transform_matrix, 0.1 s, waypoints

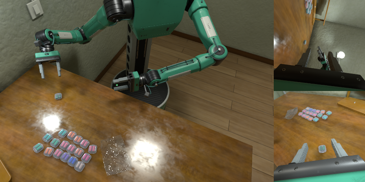R 267 -654 135, 83 -7 -55, -8 -100 -1, 69. L 420 -353 123, -7 -100 -2, 1 -2 100, 50. Camera 1012 -509 836, -57 27 -78, 35 93 7
right matrix: 0.552 -0.084 0.829 0.267 -0.052 -0.996 -0.067 -0.654 0.832 -0.006 -0.555 0.135; gripper: 0.069
left matrix: 0.998 0.007 -0.070 0.420 -0.070 -0.024 -0.997 -0.353 -0.009 1.000 -0.024 0.123; gripper: 0.050

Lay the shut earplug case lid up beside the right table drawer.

done
